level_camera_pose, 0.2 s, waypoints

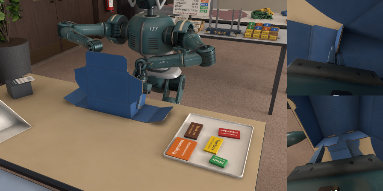R -246 614 1363, -1 100 1, -42 0 -91, 71. L -39 670 1221, -14 95 -28, -90 -1 44, 2. Base. Camera 709, 0 45 89, 100 1 0
R439654591499600501458500409071 L490668555486595472410499544002 B500500500

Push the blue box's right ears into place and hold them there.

R437656587499600500458499409068 L490669556485596475410498544000
